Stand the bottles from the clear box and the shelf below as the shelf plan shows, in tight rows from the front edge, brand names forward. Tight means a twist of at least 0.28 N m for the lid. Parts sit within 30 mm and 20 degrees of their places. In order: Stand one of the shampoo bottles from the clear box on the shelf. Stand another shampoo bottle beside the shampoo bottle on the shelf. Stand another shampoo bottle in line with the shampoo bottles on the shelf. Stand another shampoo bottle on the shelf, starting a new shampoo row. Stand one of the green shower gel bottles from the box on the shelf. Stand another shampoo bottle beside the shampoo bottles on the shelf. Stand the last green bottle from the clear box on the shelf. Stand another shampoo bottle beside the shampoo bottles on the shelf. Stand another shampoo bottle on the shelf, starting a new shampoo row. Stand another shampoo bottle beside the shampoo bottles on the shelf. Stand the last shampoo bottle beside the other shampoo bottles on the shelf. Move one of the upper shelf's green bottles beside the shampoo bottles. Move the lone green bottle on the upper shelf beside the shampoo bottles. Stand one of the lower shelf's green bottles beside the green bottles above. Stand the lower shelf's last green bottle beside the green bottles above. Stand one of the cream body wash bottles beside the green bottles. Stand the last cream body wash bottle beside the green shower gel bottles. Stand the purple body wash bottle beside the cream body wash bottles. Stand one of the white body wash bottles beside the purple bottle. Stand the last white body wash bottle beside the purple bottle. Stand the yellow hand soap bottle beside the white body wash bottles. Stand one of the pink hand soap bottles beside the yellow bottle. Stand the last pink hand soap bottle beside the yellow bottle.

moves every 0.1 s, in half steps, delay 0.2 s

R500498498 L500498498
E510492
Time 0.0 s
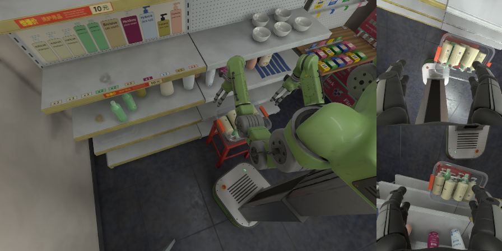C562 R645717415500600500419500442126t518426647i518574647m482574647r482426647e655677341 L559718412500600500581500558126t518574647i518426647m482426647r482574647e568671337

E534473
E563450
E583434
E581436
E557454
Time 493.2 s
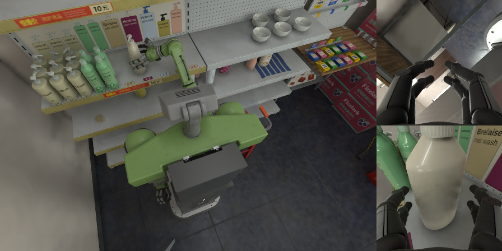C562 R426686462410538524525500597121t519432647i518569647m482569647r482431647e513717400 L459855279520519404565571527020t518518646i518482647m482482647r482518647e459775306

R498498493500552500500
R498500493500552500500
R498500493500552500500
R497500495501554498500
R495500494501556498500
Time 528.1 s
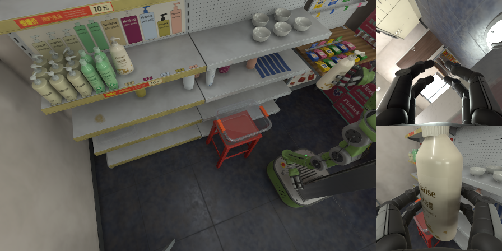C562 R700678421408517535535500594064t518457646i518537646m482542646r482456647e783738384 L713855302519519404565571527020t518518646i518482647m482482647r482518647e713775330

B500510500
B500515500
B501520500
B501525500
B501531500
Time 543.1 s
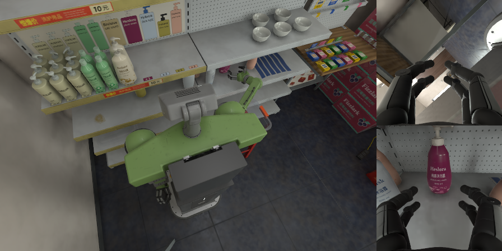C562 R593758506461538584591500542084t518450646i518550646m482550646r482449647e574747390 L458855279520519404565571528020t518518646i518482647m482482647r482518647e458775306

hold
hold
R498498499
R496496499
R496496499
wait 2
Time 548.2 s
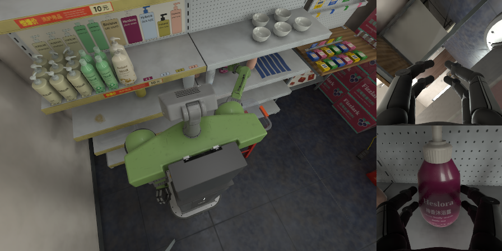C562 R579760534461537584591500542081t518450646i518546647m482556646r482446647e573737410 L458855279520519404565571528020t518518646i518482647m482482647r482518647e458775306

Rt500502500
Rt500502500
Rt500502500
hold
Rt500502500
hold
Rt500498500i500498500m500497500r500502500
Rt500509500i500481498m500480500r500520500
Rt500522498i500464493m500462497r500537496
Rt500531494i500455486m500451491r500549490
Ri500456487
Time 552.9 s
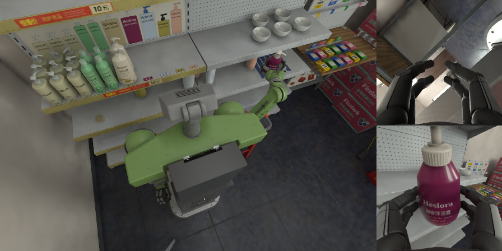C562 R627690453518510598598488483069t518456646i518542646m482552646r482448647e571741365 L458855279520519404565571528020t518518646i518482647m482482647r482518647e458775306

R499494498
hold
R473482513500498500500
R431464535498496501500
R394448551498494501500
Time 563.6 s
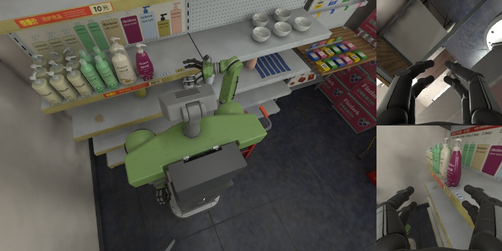C562 R503680425402519502501498600099t518442647i518557647m482558647r482442647e555733383 L458855279520519404565571528020t518518646i518482647m482482647r482518647e458775306

R497500497
R499500498498500499500
B504503500
B514510500
B527520500
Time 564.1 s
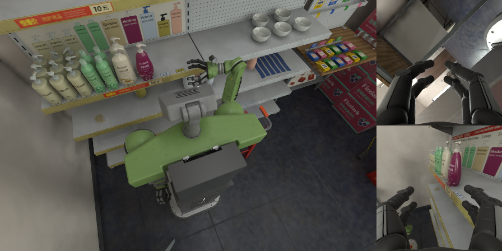C562 R504681425402517500499499600099t518442647i518557647m482558647r482442647e555733383 L458855279520519404565571528020t518518646i518482647m482482647r482518647e458775306

B538527500
B544532500
B544531500
B538527500
B526519500
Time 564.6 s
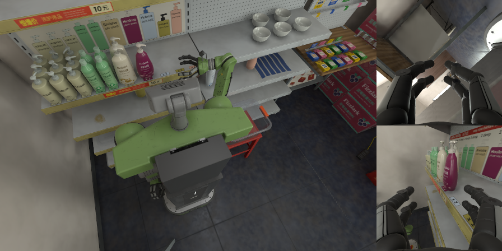C562 R487681437402518499499500600099t518442647i518557647m482558647r482442647e536733396 L441855290520519404565571528020t518518646i518482647m482482647r482518647e439775319

B512509500
hold
hold
hold
hold
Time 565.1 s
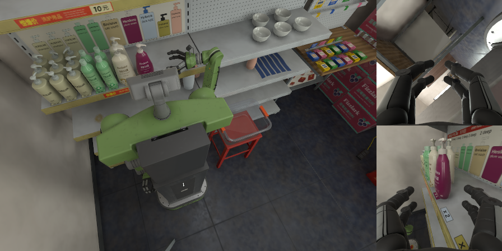C562 R478681443402517499499499600099t518442647i518557647m482558647r482442647e529733401 L432855296521519404565571528020t518518646i518482647m482482647r482518647e432775323

hold
hold
hold
hold
hold
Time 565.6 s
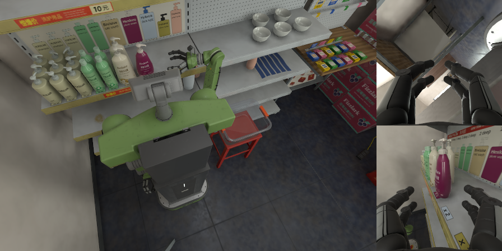C562 R478681444402518499499500600099t518442647i518557647m482558647r482442647e529733401 L432855297520519404565571528020t518518646i518482647m482482647r482518647e432775324

hold
B500502500
B498509500
B494520500
B491532500
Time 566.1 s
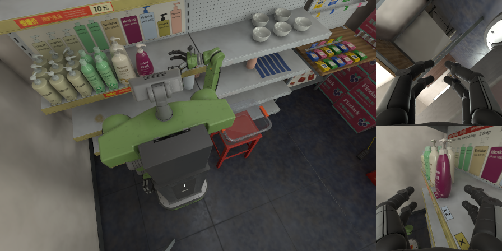C562 R478681444402517499499500600099t518442647i518557647m482558647r482442647e528733400 L431855296520519404565571528020t518518646i518482647m482482647r482518647e431775323

B488543500
B486553501
B484559501
B484563500
B483564500
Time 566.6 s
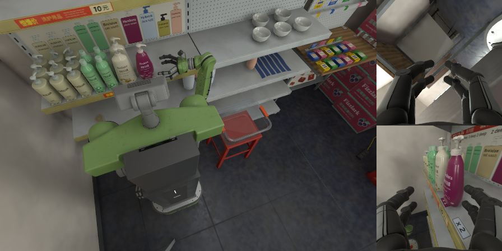C562 R460681431402517499499500600099t518442647i518557647m482558647r482442647e508733386 L414855284521519404565571528020t518518646i518482647m482482647r482518647e411775309

B483564500
B484561501
B486555501
B487547501
B490538500
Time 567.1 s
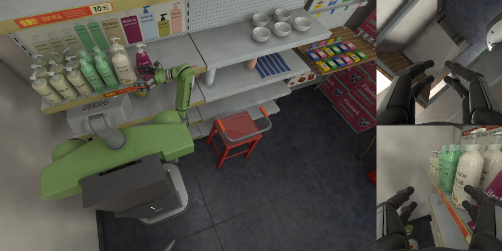C562 R431681411402518499499499600099t518442647i518557647m482558647r482442647e480733367 L386855264521519404565571528020t518518646i518482647m482482647r482518647e384775290

B493527500
B496514500
hold
hold
hold
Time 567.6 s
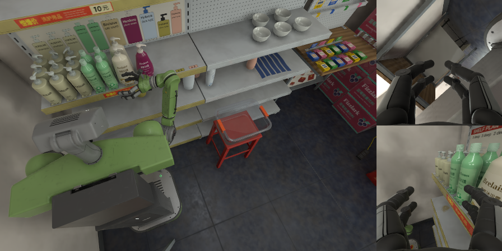C562 R418681402402518499499499600099t518442647i518557647m482558647r482442647e470733360 L373856255521519404565570528020t518518646i518482647m482482647r482518647e373775282

hold
hold
R508520488506508487500
R526544483514518475500
R547562496518530468500
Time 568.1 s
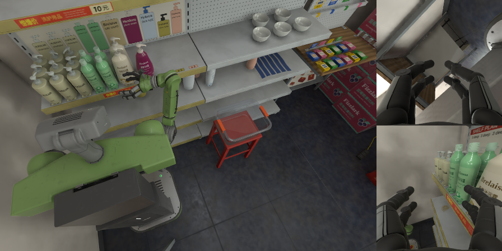C562 R419681402402518500499499600099t518442647i518557647m482558647r482442647e470733359 L374855255521519404565571528020t518518646i518482647m482482647r482518647e374775282

R565570514520538464500
R580568531520540464500
R591564543517542466500
R598560547512542468500
R603558545509542471500
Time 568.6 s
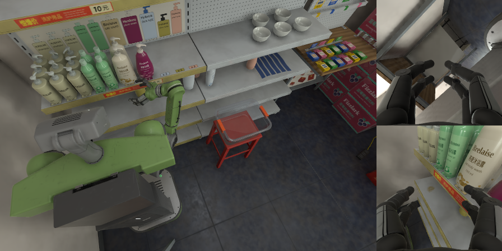C562 R436698406416542533527479594099t518442647i518557647m482558647r482442647e473739349 L374855255521519404565571528020t518518646i518482647m482482647r482518647e374775282

R607558540506542475500
R607560533500544479500
R602568528493548487500
R595576523487550494500
R579582522485552502500
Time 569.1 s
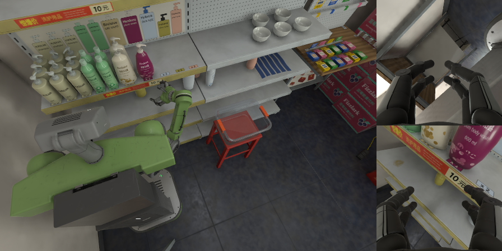C562 R464715418446556563554466577099t518442647i518558647m482558647r482442647e475746345 L374855255521519404565571528020t518518646i518482647m482482647r482518647e374775282

R560582523484556510500
R539574523488556517500
R524566524492552519500
R517556526497550518500
R514548528500548515500
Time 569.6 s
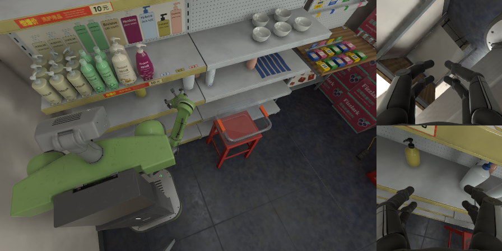C562 R481735424474561575587480546099t518442647i518558647m482558647r482442647e470759339 L374855255521519404565571528020t518518646i518482647m482482647r482518647e374775282

R513540527503544509500
R513536527506542506500
R513532527509542505500
R512530529510540503500
R509526530510540501500
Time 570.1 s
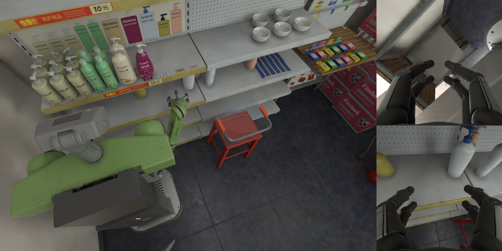C562 R486747431499558581599490508099t518442647i518558647m482558647r482442647e464767332 L374855255521519404565571528020t518518646i518482647m482482647r482518647e374775282

R506526533511538499500
R503526539513536498500
R496526545513534498500
R489526555515534498500
R482526564515534498500
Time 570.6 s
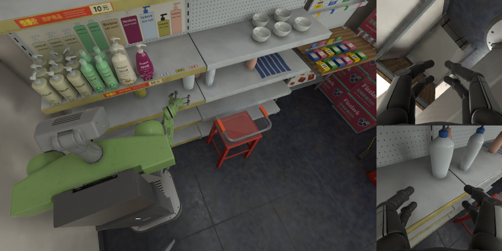C562 R489754440527551582596492473099t518442647i518558647m482558647r482442647e462771330 L374855255521519404565571528020t518518646i518482647m482482647r482518647e374775282

R473528573515536498500
R467524578515538500500
R470518570515534500500
R476508556510528501500
R487502529506516500500
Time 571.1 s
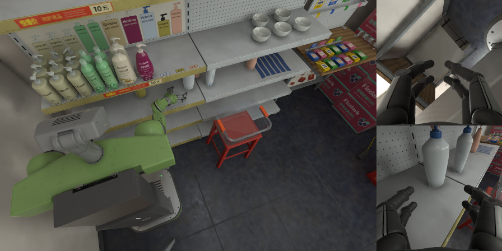C562 R483761459553540575582497443099t518442647i518557647m482558647r482442647e459771346 L374855255521519404565571528020t518518646i518482647m482482647r482518647e374775282

hold
hold
hold
R510502522499510502500
R522504549499520502500t500504501i500493501m500493501r500506501
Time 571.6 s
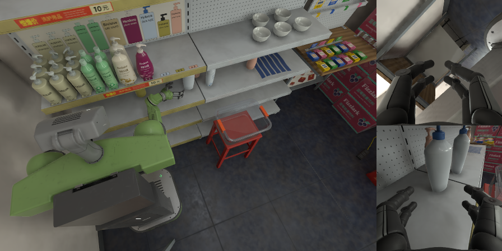C562 R481761464560537570576500435099t518442647i518557647m482558647r482442647e457770351 L374855255521519404565571528020t518518646i518482647m482482647r482518647e374775282

R534504565500522500500t500501500i500499500m500499500r500501500
R544504566500518500500t500504500i500494500m500494500r500506500
R552504560500512500500t500499499i500502499m500502499r500498499
R555504551t500499500
R554504542
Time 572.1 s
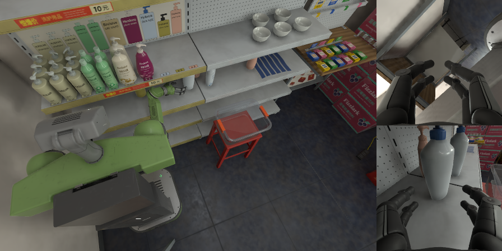C562 R489763478570538560565500424092t518445647i518553647m482553647r482447647e456763369 L374855256521519404565571528020t518518646i518482647m482482647r482518647e374775282

R546502535502500501500i500502500m500502500
R534502525
R522500517
R512500508
hold
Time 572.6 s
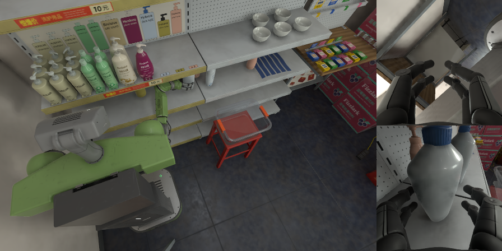C562 R501764487571538559564500423097t518444647i518556646m482556646r482444646e460759376 L374855255521519404565571528020t518518646i518482647m482482647r482518647e374775282

hold
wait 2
Rt500504500i500497500m500497500r500504500
Rt500506500i500494500m500494500r500506500
Rr500506500
Ri500494500m500494500r500506500
